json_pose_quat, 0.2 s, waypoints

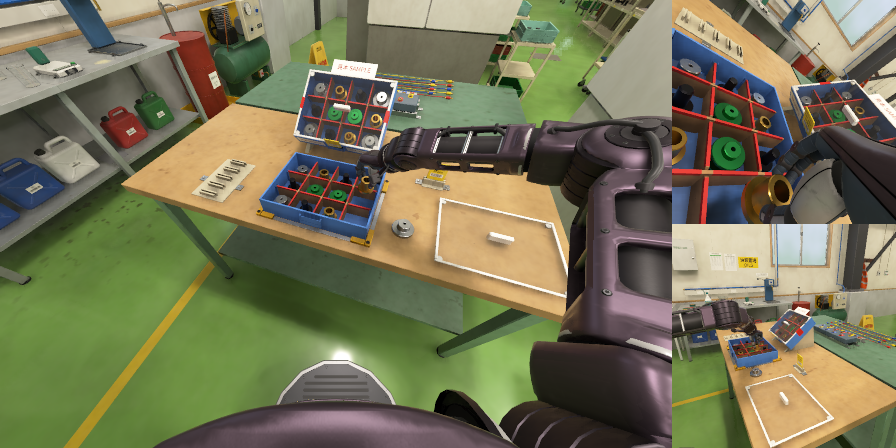R 604 -85 112, 13 1 -99, 85 52 12, 25, tips 13 19 104, 20 56 105, 5 58 105, -9 35 47, -18 35 43. Base. Head 0 52. Camera 127 -1 526, 62 0 -79, 0 -100 0
{"arm": {"position": [0.604, -0.085, 0.112], "rotation": [0.055, 0.489, 0.870, 0.039], "gripper": 0.025, "thumb": [0.013, 0.019, 0.104], "index": [0.020, 0.056, 0.105], "middle": [0.005, 0.058, 0.105], "ring": [-0.009, 0.035, 0.047], "little": [-0.018, 0.035, 0.043]}, "base": [0.000, 0.000, 0.000], "head": [0.000, 0.907]}

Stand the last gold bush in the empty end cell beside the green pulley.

{"arm": {"position": [0.602, -0.079, 0.107], "rotation": [0.054, 0.489, 0.870, 0.040], "gripper": 0.010, "thumb": [0.014, 0.037, 0.099], "index": [0.019, 0.047, 0.102], "middle": [0.004, 0.050, 0.102], "little": [-0.018, 0.034, 0.044]}, "head": [0.000, 0.905]}
